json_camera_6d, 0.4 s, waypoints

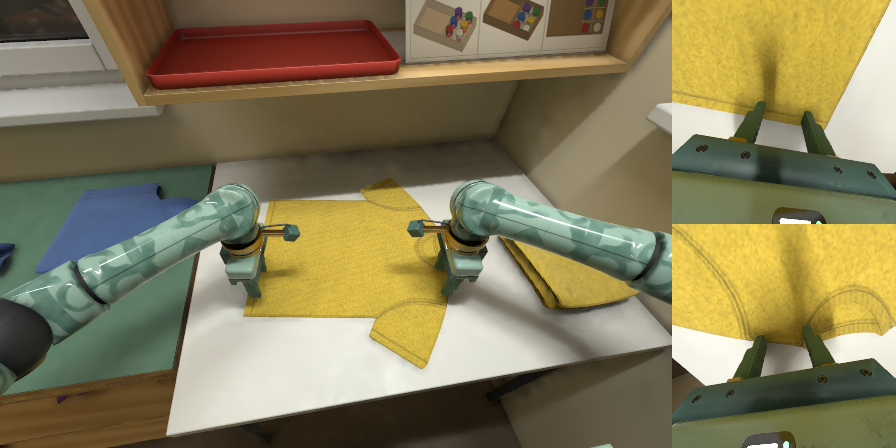R 227 111 610, 1 66 75, 3 -75 66, 52. L -163 116 608, -1 66 75, -1 75 -66, 52. Base. Head -9 49. Camera 1317, 0 -66 -75
{"right": {"position": [0.227, 0.111, 0.610], "rotation": [-1.000, -0.014, 0.023, 0.026, -0.754, 0.657], "gripper": 0.052}, "left": {"position": [-0.163, 0.116, 0.608], "rotation": [1.000, 0.014, -0.005, -0.013, 0.751, -0.661], "gripper": 0.052}, "base": [0.000, 0.000, 0.000], "head": [-0.149, 0.852]}

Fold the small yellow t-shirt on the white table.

{"right": {"position": [0.227, 0.115, 0.616], "rotation": [-1.000, -0.014, 0.023, 0.026, -0.754, 0.657], "gripper": 0.052}, "left": {"position": [-0.163, 0.121, 0.614], "rotation": [1.000, 0.014, -0.004, -0.013, 0.750, -0.661], "gripper": 0.052}, "base": [0.000, 0.000, 0.000], "head": [-0.149, 0.853]}
